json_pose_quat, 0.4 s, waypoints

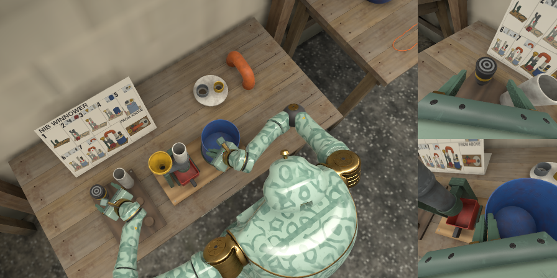R 451 36 148, 65 26 -72, 39 -92 1, 5. L 544 474 128, 74 31 -60, 39 -92 2, 90. Base. Camera 111 283 1495, 27 -19 -94, -57 -82 0
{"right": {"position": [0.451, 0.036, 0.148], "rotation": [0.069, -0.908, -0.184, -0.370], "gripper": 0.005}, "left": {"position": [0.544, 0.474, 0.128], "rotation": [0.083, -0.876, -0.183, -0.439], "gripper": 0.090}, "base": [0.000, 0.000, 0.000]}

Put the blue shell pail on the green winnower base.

{"right": {"position": [0.450, 0.035, 0.147], "gripper": 0.034}, "left": {"position": [0.544, 0.474, 0.129]}}
